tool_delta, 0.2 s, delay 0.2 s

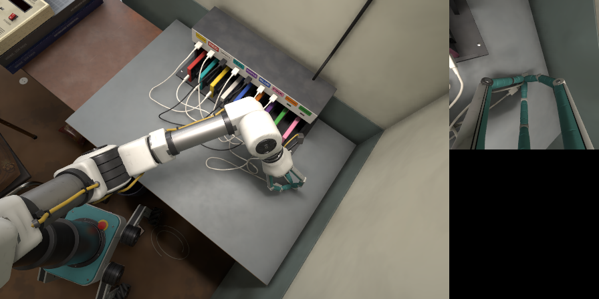R 266 805 156, 49 85 -21, 3 -26 -96, 1, tips 0 -7 199, 6 4 198, -5 3 198. Base. Camera 841, 8 95 31, 100 -8 0

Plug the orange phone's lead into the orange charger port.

R511507471503510504503t500512495i485491493m515491493 B500500500
